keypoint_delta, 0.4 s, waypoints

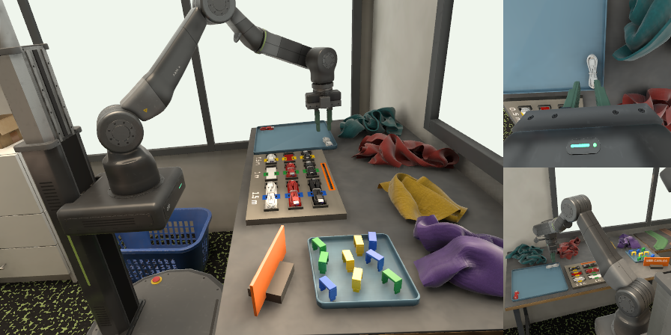R 209 362 1068, 0 100 -1, 100 0 -2, 26. Base. Camera 433, -5 41 91, 99 11 0

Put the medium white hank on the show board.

R512502507501499500501499500 B500500500
